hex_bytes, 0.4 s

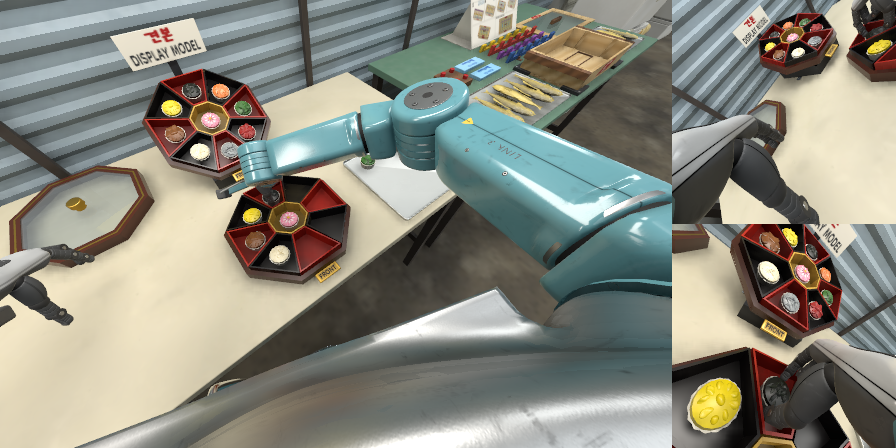R -178 488 409, 0 100 0, -29 0 96, 28, tips 15 17 125, 15 75 125, 7 45 62. L -482 426 135, 0 100 0, 27 0 -96, 96, tips 15 12 123, 21 -105 124, 4 -105 125. Base. Head -19 57. Camera 528, 0 84 54, 100 0 0

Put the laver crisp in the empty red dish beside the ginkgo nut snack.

800800800800800800B018007E48007FC822803800800800800800800800800800000800800800800800800800800800800800800800800
